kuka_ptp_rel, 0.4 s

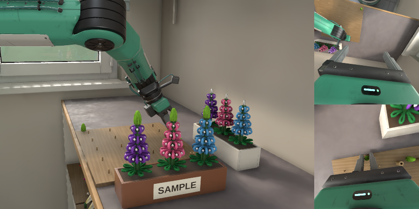R joints 93 24 -117 85 -118 53 78, 744 -126 34, 51 -2 -86, -3 -100 1, 17. L joints 118 18 -91 73 -67 104 -123, 626 62 431, 0 0 -100, 0 100 0, 110. Torso joints 602. Base. Camera 315 -996 358, 38 89 -25, 92 -39 2

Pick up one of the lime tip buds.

R: PTP_REL {A1 1.01, A2 0.43, A3 0.49, A4 0.76, A5 0.87, A6 0.83, A7 -0.58}
R: GRIP(0.0)
L: PTP_REL {A1 0.01, A2 0.03, A3 0.01, A4 0.07, A5 0.01, A6 -0.01, A7 0.04}
